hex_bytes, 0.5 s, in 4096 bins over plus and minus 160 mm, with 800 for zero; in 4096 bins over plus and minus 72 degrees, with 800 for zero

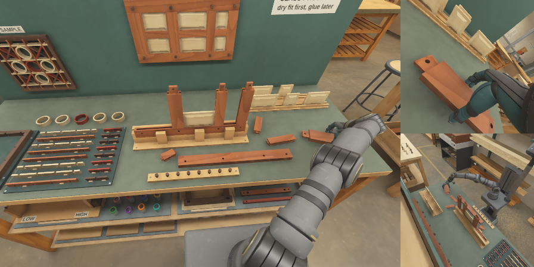R 582 621 532, 0 100 0, 28 0 96, 71, tips 12 -3 105, 20 82 105, 6 81 105. Base. Head -5 48. Camera 1494, 0 74 67, 100 0 0

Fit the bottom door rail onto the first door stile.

8057FD81580280280E3357FF8258008017B18007F47BE800800800800800800
